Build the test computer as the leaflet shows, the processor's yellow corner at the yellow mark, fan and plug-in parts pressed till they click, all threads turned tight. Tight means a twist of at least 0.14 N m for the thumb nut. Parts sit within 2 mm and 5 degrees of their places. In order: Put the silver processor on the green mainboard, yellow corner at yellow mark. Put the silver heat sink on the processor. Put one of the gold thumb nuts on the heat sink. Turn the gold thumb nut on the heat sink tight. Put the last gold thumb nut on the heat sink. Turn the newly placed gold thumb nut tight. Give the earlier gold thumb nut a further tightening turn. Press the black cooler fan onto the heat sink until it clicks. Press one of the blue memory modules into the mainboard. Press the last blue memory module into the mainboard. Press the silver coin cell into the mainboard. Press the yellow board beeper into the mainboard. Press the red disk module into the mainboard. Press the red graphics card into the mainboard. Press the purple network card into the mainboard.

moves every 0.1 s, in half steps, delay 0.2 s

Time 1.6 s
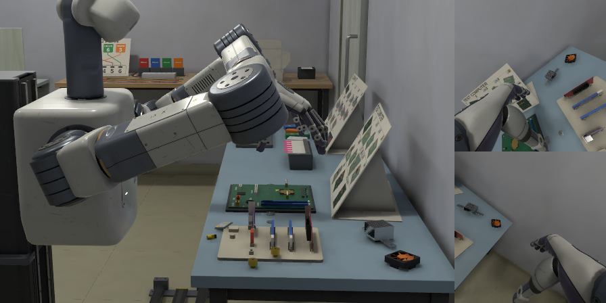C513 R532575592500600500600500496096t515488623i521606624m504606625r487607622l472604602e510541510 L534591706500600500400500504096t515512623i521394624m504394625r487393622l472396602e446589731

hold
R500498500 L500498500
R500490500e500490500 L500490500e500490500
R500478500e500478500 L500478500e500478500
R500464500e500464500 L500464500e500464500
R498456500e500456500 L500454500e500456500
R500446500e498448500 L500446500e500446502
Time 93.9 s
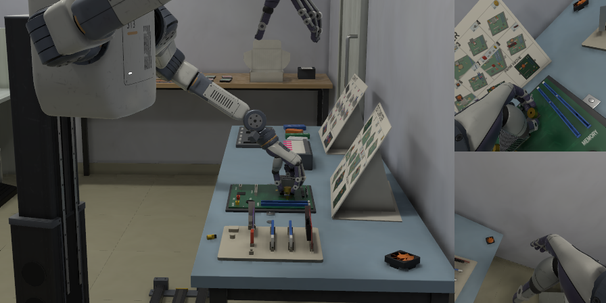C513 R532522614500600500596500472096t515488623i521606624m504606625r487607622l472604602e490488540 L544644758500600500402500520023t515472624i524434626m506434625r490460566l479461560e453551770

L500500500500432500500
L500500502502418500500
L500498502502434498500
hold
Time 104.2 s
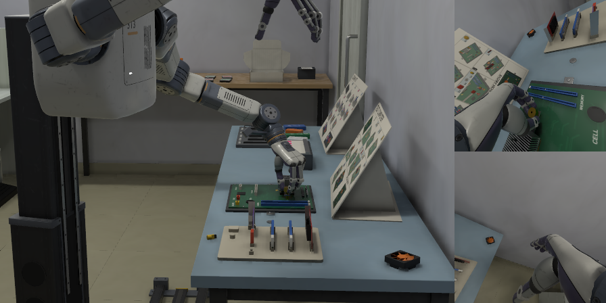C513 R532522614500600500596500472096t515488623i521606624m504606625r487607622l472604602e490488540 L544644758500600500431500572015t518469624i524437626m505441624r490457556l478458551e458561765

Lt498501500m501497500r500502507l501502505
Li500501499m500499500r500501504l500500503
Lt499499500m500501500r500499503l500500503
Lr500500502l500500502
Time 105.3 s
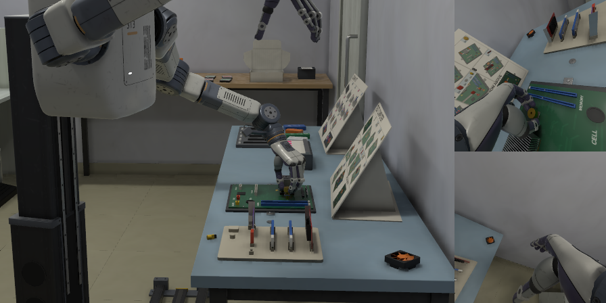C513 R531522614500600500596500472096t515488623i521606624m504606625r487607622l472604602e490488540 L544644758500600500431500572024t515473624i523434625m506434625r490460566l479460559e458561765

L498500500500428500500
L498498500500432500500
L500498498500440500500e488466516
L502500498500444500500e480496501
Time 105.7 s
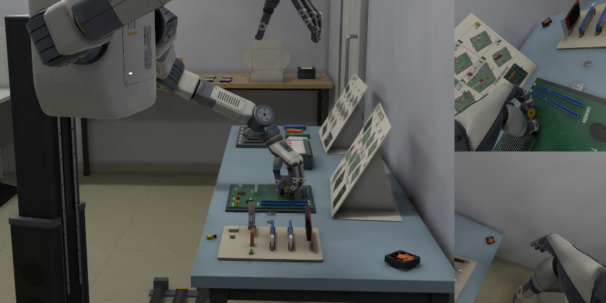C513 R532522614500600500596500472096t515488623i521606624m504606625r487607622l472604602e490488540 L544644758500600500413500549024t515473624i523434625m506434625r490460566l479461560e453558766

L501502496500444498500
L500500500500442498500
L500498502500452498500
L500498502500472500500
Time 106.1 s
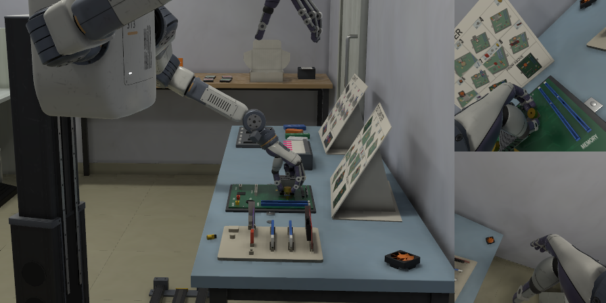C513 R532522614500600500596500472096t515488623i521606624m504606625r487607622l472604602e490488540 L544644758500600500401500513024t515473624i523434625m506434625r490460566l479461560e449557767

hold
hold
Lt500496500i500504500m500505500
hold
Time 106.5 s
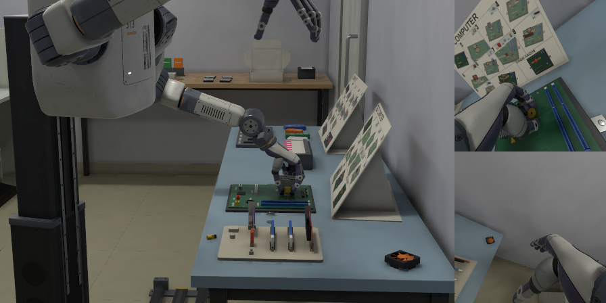C513 R531522614500600500596500472096t515488623i521606624m504606625r487607622l472604602e490488540 L544644758500600500400500491024t515473624i523434625m506434625r490460566l479461560e443566761

Lt500496500m500505500
Lt500496500i500504500m500505500
Lt500501500i500504500m500500499
Li500504500m500500499
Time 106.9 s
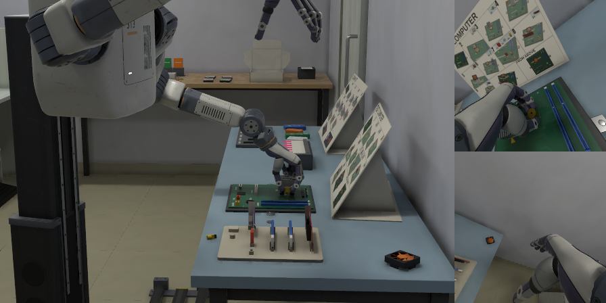C513 R531522614500600500596500472096t515488623i521606624m504606625r487607622l472604602e490488540 L544644758500600500400500492017t515470624i523437625m506437626r490460566l479461560e443566761

Lt500493498i500501499m500504498
Lt501482495i499506498m499510497r500500498l500499498
Lt501481494i499507497r500500497l501500497
Lt502480493i498509497m499511496l501499497
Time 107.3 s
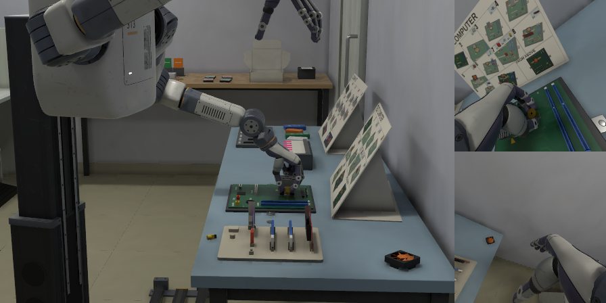C513 R532522614500600500596500472096t515488623i521606624m504606625r487607622l472604602e490488540 L544644758500600500400500492015t515469624i524439625m506438625r490460566l479461560e443566761

L500500500500512500500t502479492i498510496m500511495r500500497l501499497
L500500500500532500500t501480493r500500497
L500500500500548500500l500500498e547424546
L500500500500556500500t500479492i498511496m500511495r500500497l500500498e545440534
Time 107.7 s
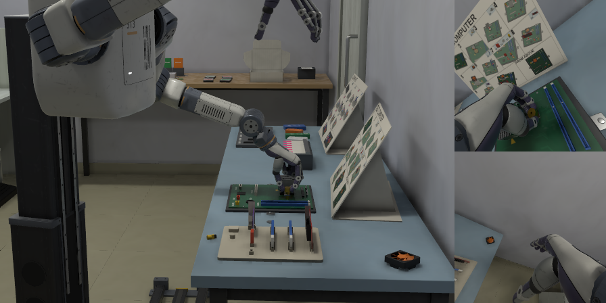C513 R531522614500600500596500472096t515488623i521606624m504606625r487607622l472604602e490488540 L544644758500600500400500496012t516467624i523440625m506440625r490460562l479460556e444565761

L500500500500558500500t499476490i498512495m500512494l500500498
L498500500500560500500t498473489i498514495m500513494r500499497l500499498
L500500498500566500500t496472488m499513494l500499498
L500500498500576500500i498516494
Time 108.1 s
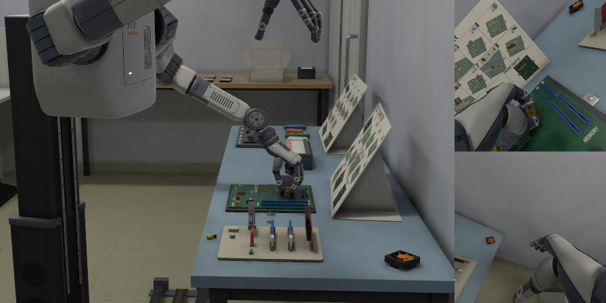C513 R532522614500600500596500472096t515488623i521606624m504606625r487607622l472604602e490488540 L544644758500600500405500532012t521467624i523439625m506441624r491460559l479460553e451554768

L499500496500572500500t493473488r499499499l500499498
L500498498500544498500
L500498500
Lt491474488i498513495m501512494r500499499
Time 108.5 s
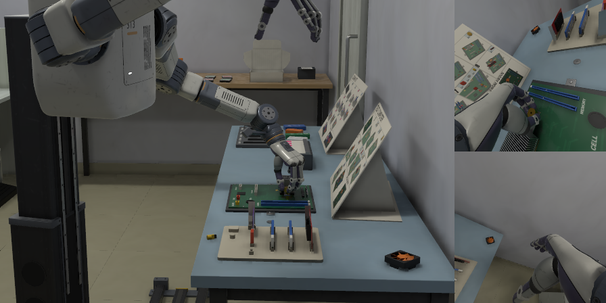C513 R531522614500600500596500472096t515488623i521606624m504606625r487607622l472604602e490488540 L544644758500600500429500570009t522465623i524441625m504442624r490459557l478458551e456560765

hold
Lt489474489r500499499
hold
L502498500500502502500t495486495i498507498m501507497
Lt499498500i500501500m500501500
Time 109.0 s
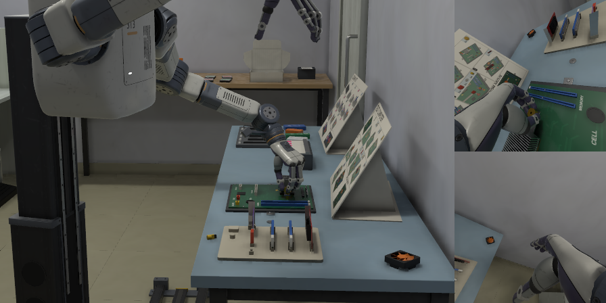C513 R531522614500600500596500472096t515488623i521606624m504606625r487607622l472604602e490488540 L544644758501600500430501572008t522465623i524441624m505442624r490458556l478458550e457561765

Lt500502500i500498500m500498500
Lt499503500i500496500m499496500
Lt499504499i500496499m500495499
Li500497500m500497500
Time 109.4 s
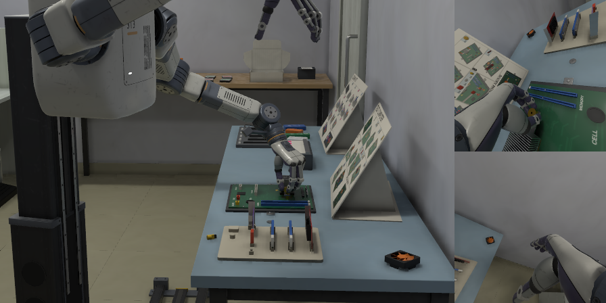C513 R532522614500600500596500472096t515488623i521606624m504606625r487607622l472604602e490488540 L544644758500600500431500572011t524467624i525440625m505441625r490457556l478458550e458561765

Lt499502499i500499500
Lt498501500m500499500r500501502l500501501
Lt495502501i499499501m501498501r500501504l501503503
Lt494502501l500501504
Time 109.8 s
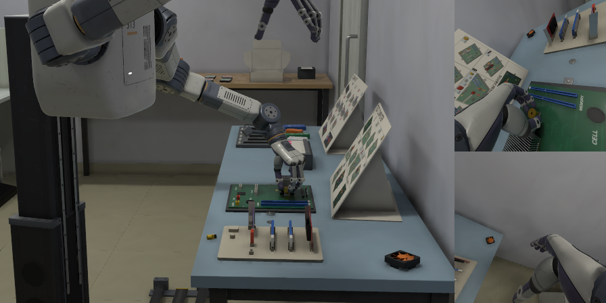C513 R531522614500600500596500472096t515488623i521606624m504606625r487607622l472604602e490488540 L544644758500600500431500572019t523470623i525436625m505436625r490457556l478458550e458561765

Lr500501506l500501503
Lt497501500i500499500m501499500l500501506
Lr500501505
Lr500501503
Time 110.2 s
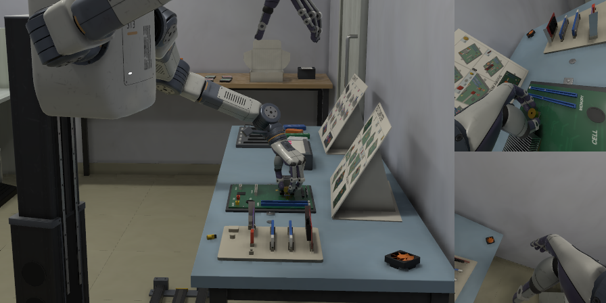C513 R531522614500600500596500472096t515488623i521606624m504606625r487607622l472604602e490488540 L544644758500600500431500572023t517472624i524435626m505435625r490459560l478460554e458561765

Lr500500502
L498498500r500500501
L498478500500498500500
L501456504500496500500
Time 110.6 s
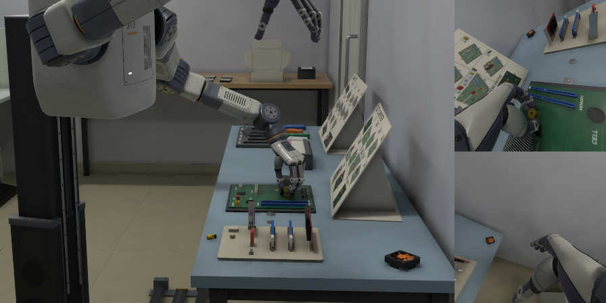C513 R531522614500600500596500472096t515488623i521606624m504606625r487607622l472604602e490488540 L544644758500600500431500572024t516473624i524434626m506434625r490460566l478461559e458561765

L502444514500484500500
L501450524500472500500
L500466530500464500500
L502480532500460500500e477478509
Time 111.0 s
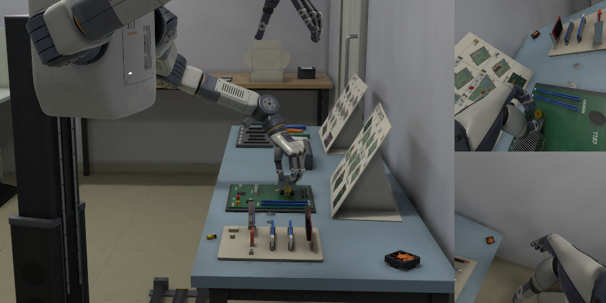C513 R532522614500600500596500472096t515488623i521606624m504606625r487607622l472604602e490488540 L544636760500600500426500567024t516473624i524434626m506434625r490460566l478461559e456557767

L503492534500458500500e483478508
L503498534500460500500e487478508
L503500534500460498500e489480508
L502500532500460498500e491480507
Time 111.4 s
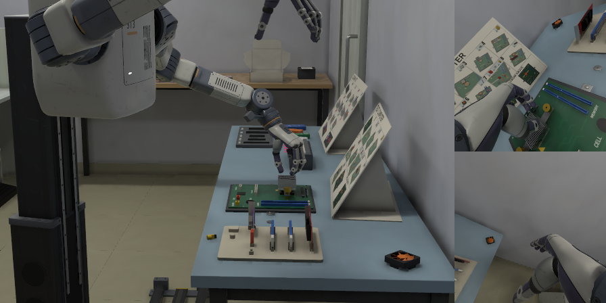C513 R531522614500600500596500472096t515488623i521606624m504606625r487607622l472604602e490488540 L545632766500600500411500546024t516473624i524434626m506434625r490460566l478461559e451552769

L500500532500460500500e491486505
L500500532500460500500e488498500
L503502534500458500500e485512494
L503500534500458500500e485522490
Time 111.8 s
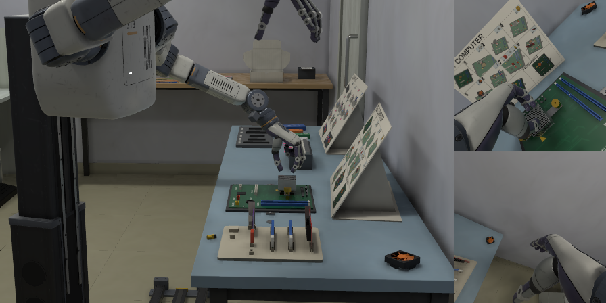C513 R531522614500600500596500472096t515488623i521606624m504606625r487607622l472604602e490488540 L545632772500600500402500521024t516473624i524434626m506434625r490460566l478461559e449548770

L503500534500458500500e487522490
L501500534502458500500
L503502534502458500500
L503504534500460500500
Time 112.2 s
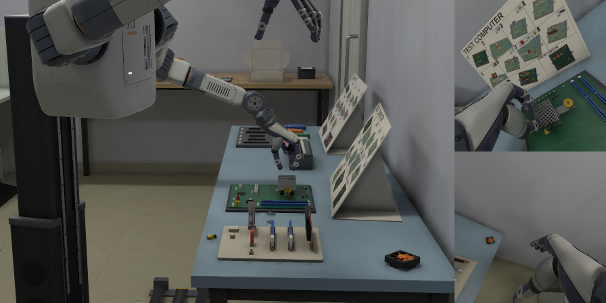C513 R531522614500600500596500472096t515488623i521606624m504606625r487607622l472604602e490488540 L545632779500600499400500493024t516473624i524434626m506434625r490460566l478461559e446551769

L503506534500460500500
L500512532500460500500
L500528532500462500500
L502546528500466500500
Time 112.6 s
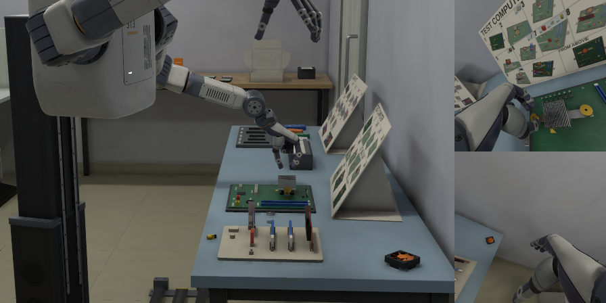C513 R531522614500600500596500472096t515488623i521606624m504606625r487607622l472604602e490488540 L546633785500600500406500467024t516473624i524434626m506434625r490460566l478461559e445557766

L502552518500478502500
L501548506
L500532500502498500500
hold
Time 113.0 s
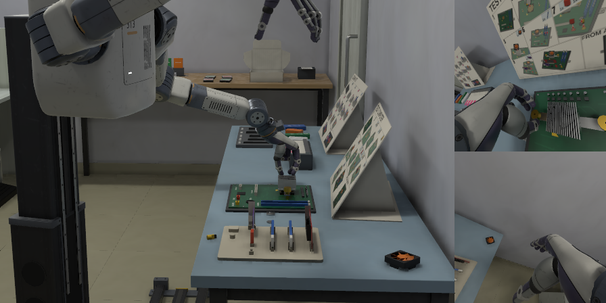C513 R531522614500600500596500472096t515488623i521606624m504606625r487607622l472604602e490488540 L546641790500600499414500449024t516473624i524434626m506434625r490460566l478461559e448565762

hold
hold
hold
Lt499497501i500506500m500505500
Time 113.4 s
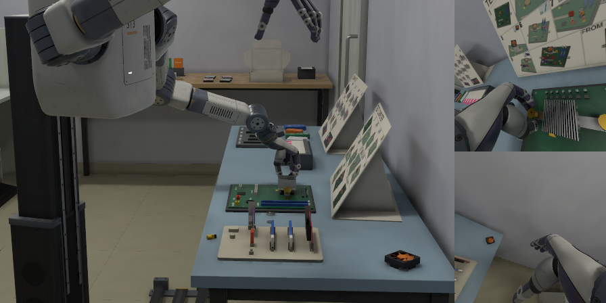C513 R531522614500600500596500472096t515488623i521606624m504606625r487607622l472604602e490488540 L546644790500600500414500449024t516473624i524434626m506434625r490460566l478461559e449568760

hold
Lt499496500i500506500m500505500
Lt500494500i500504500m500505500
Lt500494500i500501500m500501500
Lt501494498i499504498m500503498
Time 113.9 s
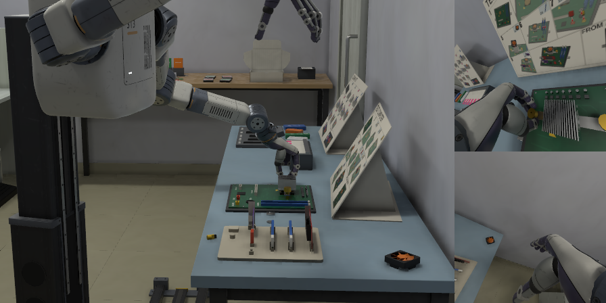C513 R532522614500600500596500472096t515488623i521606624m504606625r487607622l472604602e490488540 L546644790500600500414500449017t515470625i524438626m506438626r490460566l478461559e449568760

Lt502483494i498510497m500508496r500500498l501499498
Lt503473488i497516494m499514493r500500497
L500500500500512500500t503471487i497517493m499515492l501499497
L500500500500536500500t504470487i497517493m499515493r500500497
L500500500498552500500r500500497l500500498
